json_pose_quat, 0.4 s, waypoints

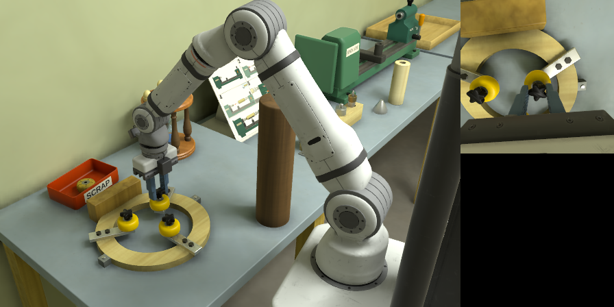R 576 -17 82, 0 0 -100, -23 -97 0, 30. Base. Camera -84 821 837, 40 -75 -52, -88 -47 0
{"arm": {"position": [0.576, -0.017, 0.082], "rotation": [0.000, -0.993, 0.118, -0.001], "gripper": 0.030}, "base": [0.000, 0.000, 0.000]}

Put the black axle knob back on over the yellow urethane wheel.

{"arm": {"position": [0.576, -0.017, 0.079], "rotation": [0.000, -0.911, 0.412, -0.001], "gripper": 0.000}}
